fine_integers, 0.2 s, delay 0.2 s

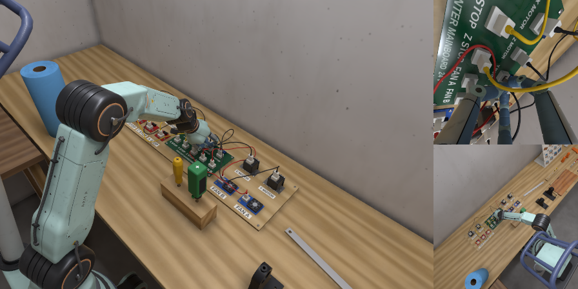R 565 104 915, 52 -4 -85, 85 4 52, 5, tips 0 -1 143, 14 5 145, -15 5 144. Base. Camera -23 -457 1679, 55 48 -69, 69 -72 4
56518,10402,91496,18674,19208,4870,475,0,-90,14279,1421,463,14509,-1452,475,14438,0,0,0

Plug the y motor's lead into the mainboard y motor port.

56509,10476,91124,18671,19216,4860,0,0,867,13659,-611,-343,13359,455,-300,13336,3,1,0
